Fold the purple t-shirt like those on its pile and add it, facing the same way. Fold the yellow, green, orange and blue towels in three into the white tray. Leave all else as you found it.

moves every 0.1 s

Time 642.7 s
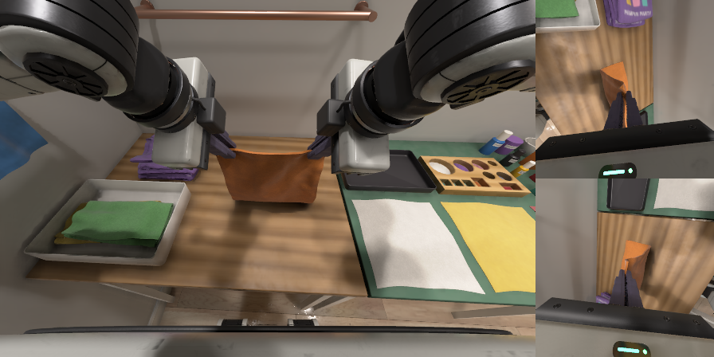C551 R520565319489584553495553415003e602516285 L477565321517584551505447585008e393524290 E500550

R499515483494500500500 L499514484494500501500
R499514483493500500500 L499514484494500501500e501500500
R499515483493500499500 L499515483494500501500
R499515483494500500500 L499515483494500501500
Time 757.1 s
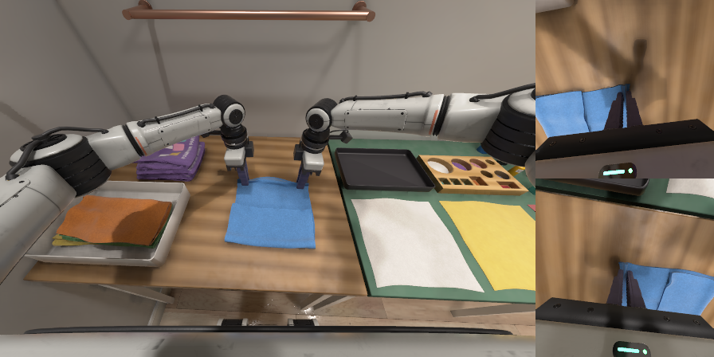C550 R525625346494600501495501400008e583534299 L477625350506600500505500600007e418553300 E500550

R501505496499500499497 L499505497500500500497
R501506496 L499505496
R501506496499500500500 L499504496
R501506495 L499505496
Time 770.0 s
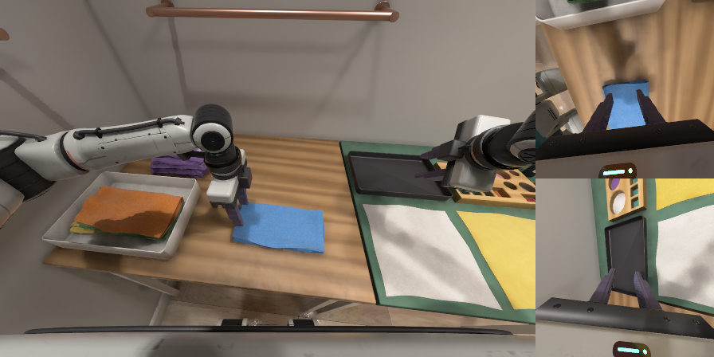C551 R600588332523580556472560425044e633532237 L479612312506600498513501599055e402549295 E500550

R498499502 L510500501500503500500 B500500516
R498501501 L510500501500503500500 B500500517
R498500501 L510500502500503499500 B500500517
R498500501 L511500502500503499500 B500500518
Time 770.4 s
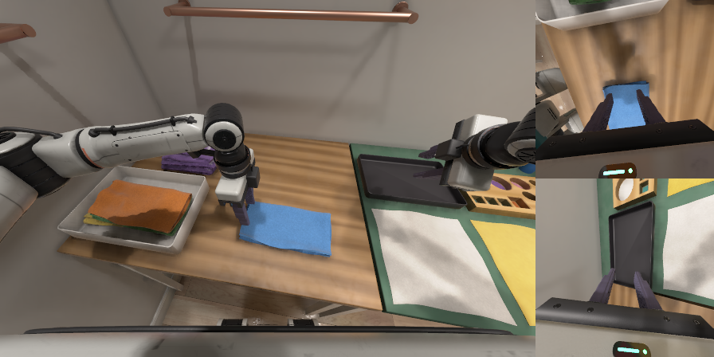C551 R599588333523580556472561426044e633531238 L484612313507600498517501599055e406549297 E500550

R498500502500499500500 L512500501500503500500 B500500520
R498500502 L512500501500504500500 B500500521
R498500501 L513500501501504500500 B500500521
R499500501 L514500501501504500500 B500500521
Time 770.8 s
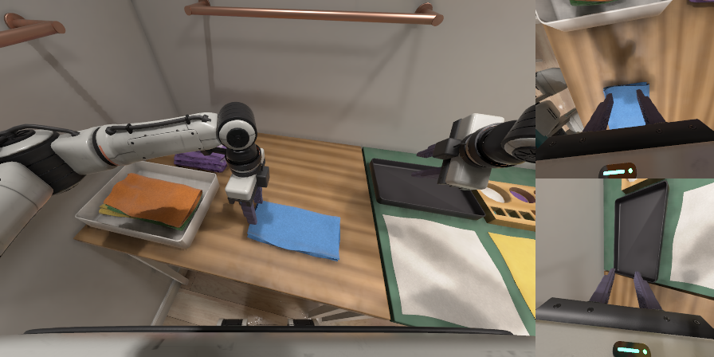C551 R598588334522580556472561425044e633530239 L489612313506600498523501597055e412550299 E500550

L514500501500504500500 B500500522
R499500501 L515500501500504500500 B500500523
R498500501500499500500 L515500500500504500500 B500500523
L515500500500504500500e513496504 B500500523
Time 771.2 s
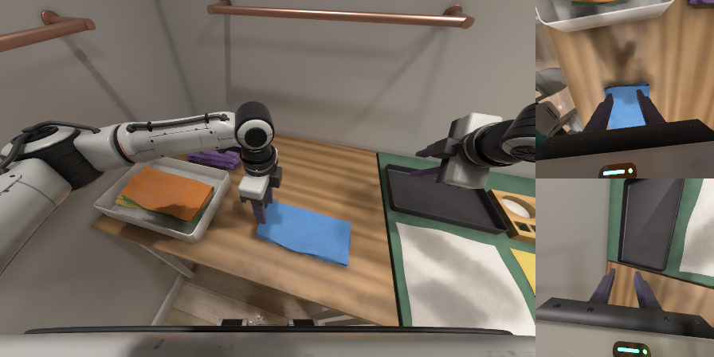C551 R597588334522580556473560425044e632530240 L496612313506600497529501596055e418550301 E500550

L516500500500505499500 B500500524
R499500501 L516500499500505499500 B500500524
R499500501 L516500499500504500500 B500500524
L516500499500504500500 B500500524
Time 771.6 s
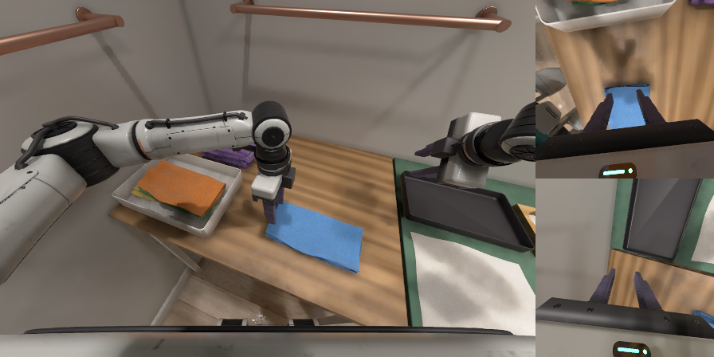C551 R597588335522580556473561425044e632530240 L503612313506600497536501593055e425548302 E500550

L516500499500505500500 B500500524
L516500499501505500500 B500500524
L516500498501505500500 B500500524
L516500498500504500500 B500500523
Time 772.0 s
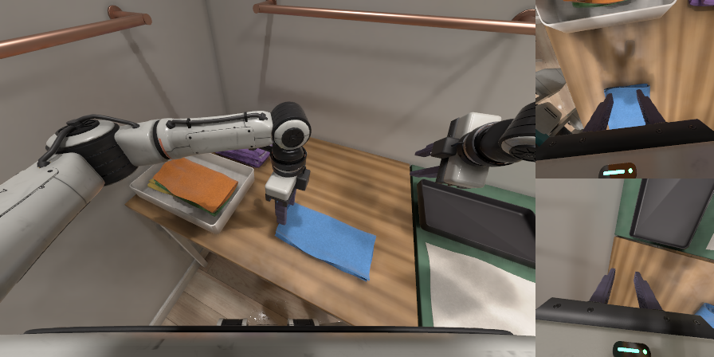C551 R597588334522580556473560425044e632530240 L510612312505600497543501590055e432548303 E500550

L516500497500504499500 B500500523
L516500497500505499500 B500500523
L516500497500505500500 B500500523
R501500499 L515499497500504500500 B500500522
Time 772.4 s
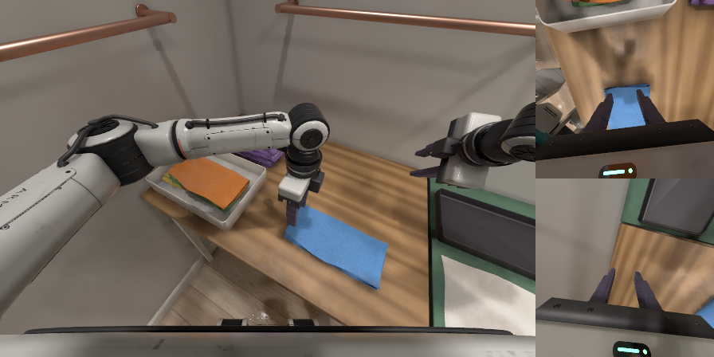C551 R597588334522580556473560425044e632530240 L517612311505600496549501587055e439548303 E500550

R502500499 L515499497500504500500 B500500521
R501500499 L515500496500504500500 B500500520
R501500499 L514500496500504500500 B500500520
R501500499500501500500 L513500496500504500500 B500500519
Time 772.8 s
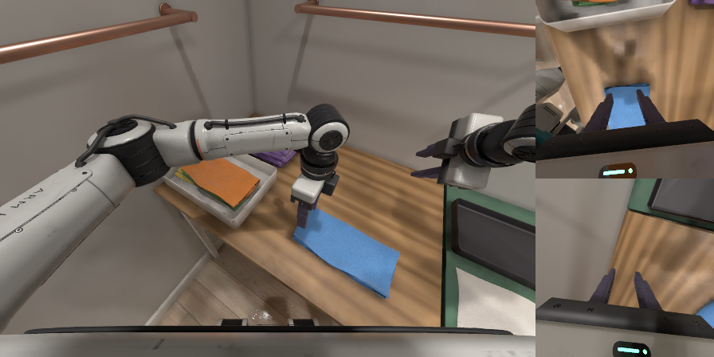C551 R598588334522580556473561425044e633530239 L524612309505600495554501584055e446548302 E500550

R501500499 L513500496501504499500 B500500518
R502500499 L512500497501504499500 B500500518
R502500498 L512500496500504500500 B500500517
R502500498 L511500496500503500500 B500500515
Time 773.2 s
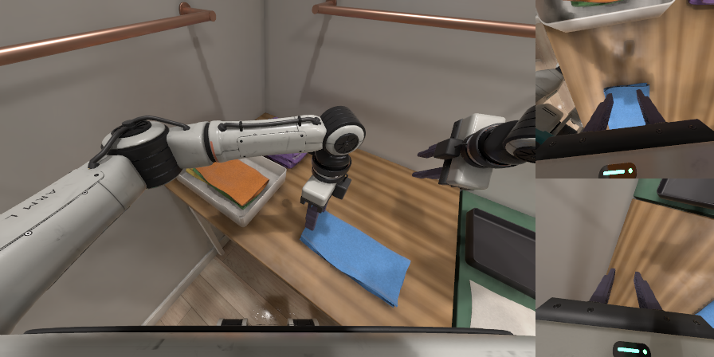C551 R598588333522580556472560425044e633531239 L529612308505600495560501580055e452548302 E500550

R502500498 L511500496500503500500 B500500514
R502500499500501500500 L510500497500503500500 B500500513
R502500499 L509500496500503500500 B500500512
R502500499 L508500497500503500500 B500500511
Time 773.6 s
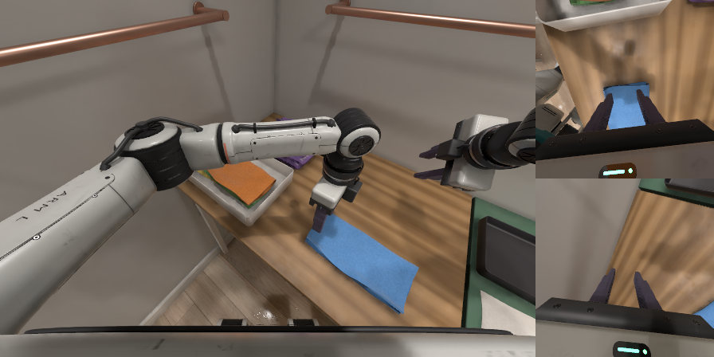C551 R599588333523580556472560426044e633531238 L534612306505600495563501578055e456548300 E500550

R502500498 L508500497 B500500510
R502500498 L507500497500502500500 B500500509
R502500498501501500500 L506500497500502500500 B500500507
R502500498 L505500497500502500500 B500500506
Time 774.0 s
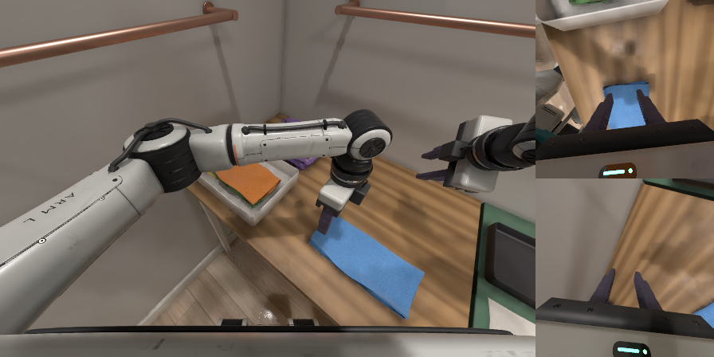C551 R600588332523580556472561426044e633532237 L537611305504600495566501575055e459548299 E500550

R503500498 L505500498 B500500505
R503500498 L504500498500501499500 B500500503
R502500498500501500500 L503500498e502497500 B500500502
R502499497 L502500499500501500500
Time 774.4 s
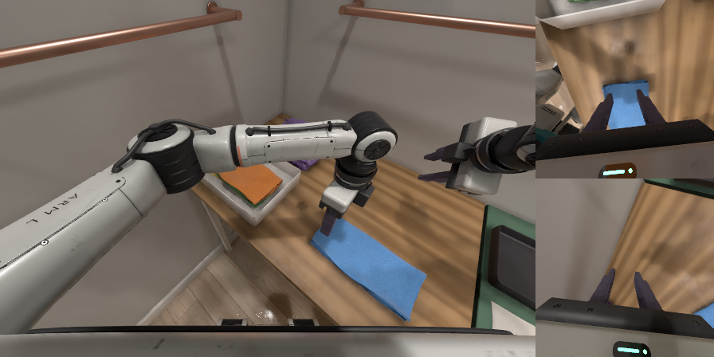C551 R601588331524579556471561427044e633533235 L539612304505600495567501574055e461547299 E500550

R502500498 L502500500
R502500498 L502501499
R501500499
L500500500
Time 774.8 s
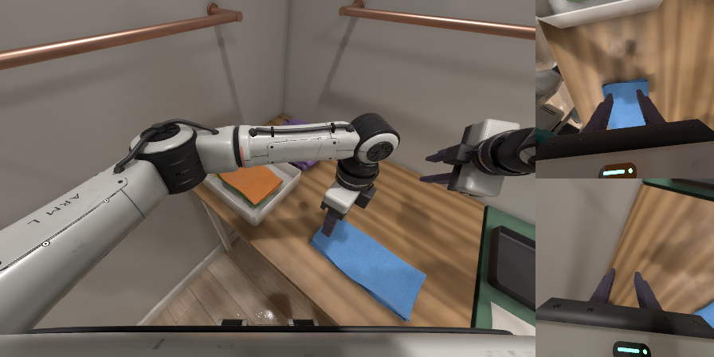C551 R602588330524579556470561427044e634534234 L539612303504600495568501574055e462547299 E500550

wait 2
L501503500
L501506500500501500500
L502507501
L502507501
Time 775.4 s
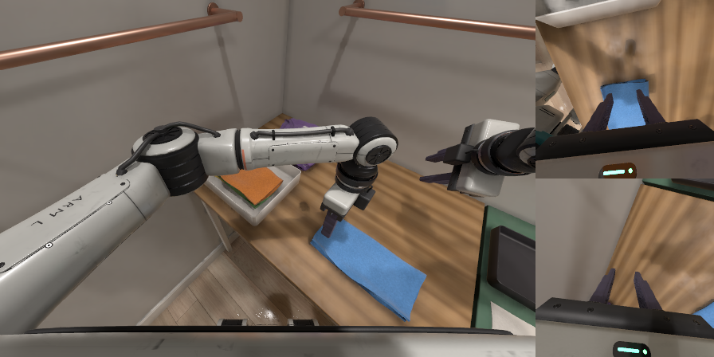C551 R602588330524579556470561427044e634534234 L540614304504600494568501573055e462548298 E500550

L501508500501501499500
L500509500
L500509501
L500509501
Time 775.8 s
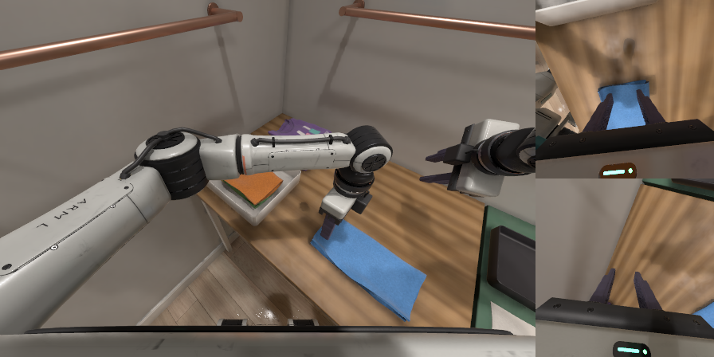C551 R602588330524579556470561427044e634534234 L540618304505600495569500572055e462550298 E500550

L500508500
L500507500
L500507500
L500507499
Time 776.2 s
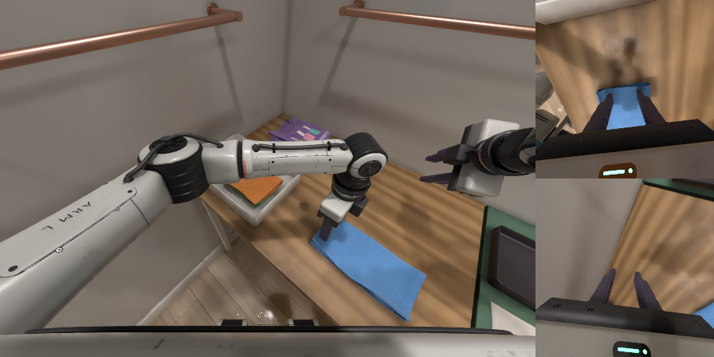C551 R602588330524579556470561427044e634534234 L540622304505600495569500572055e462552298 E500550

hold
L500501500
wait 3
L500502500
hold
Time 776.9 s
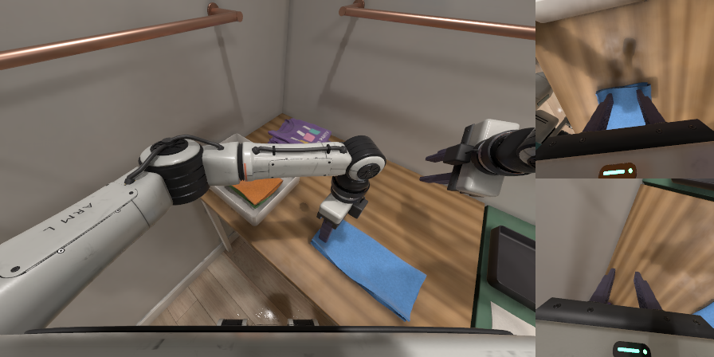C551 R602588330524579556470561427044e634534234 L540623304505600495569500572054e462553298 E500550

hold
L500502500
hold
hold
L501502500
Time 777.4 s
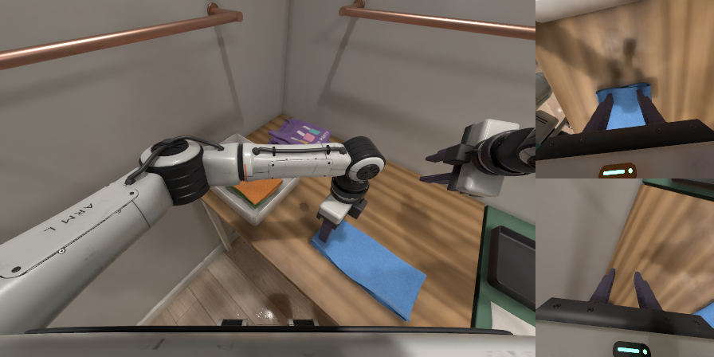C551 R602588330524579556470561427044e634534234 L540623304505600495569500572054e462553298 E500550

hold
L500502500
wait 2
L500502500500500500494
L500503500
L500503500500500500494
hold
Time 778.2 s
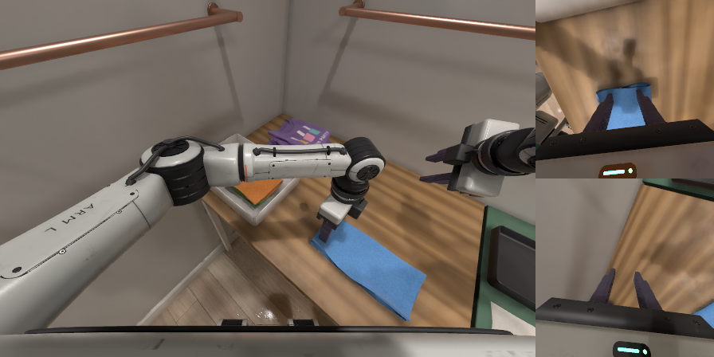C551 R602588330524579556470561427044e634534234 L540623304505600495569500572054e462553298 E500550

hold
hold
L500502500499500500495
hold
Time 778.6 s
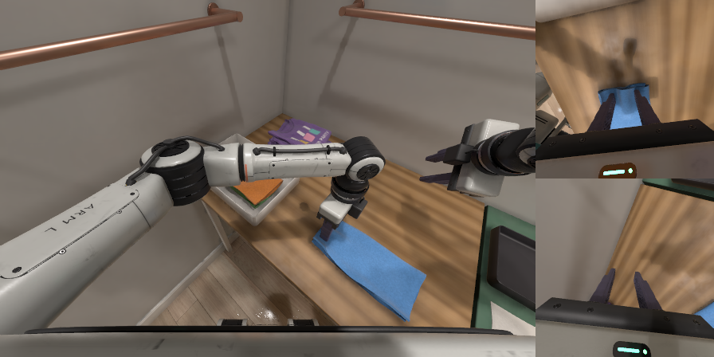C551 R602588330524579556470561427044e634534234 L540623304505600495569500572044e462553298 E500550

L500503499500500500500
hold
L500503500500500500494
hold
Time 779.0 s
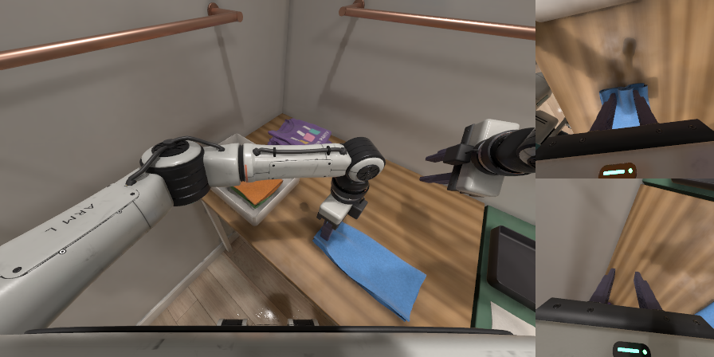C551 R602588330524579556470561427044e634534234 L540623304505600495569500572038e462553298 E500550

hold
hold
L500503500500500500495
hold
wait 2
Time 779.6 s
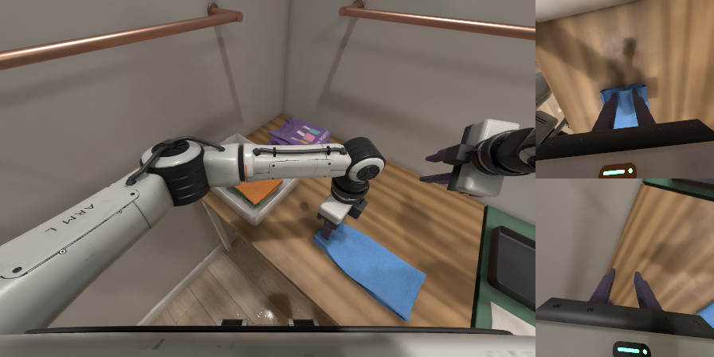C551 R602588330524579556470561427044e634534234 L540623304506600495569500572034e462553298 E500550

L499502500500500500494
hold
L500503500
hold
L499503500500500501494
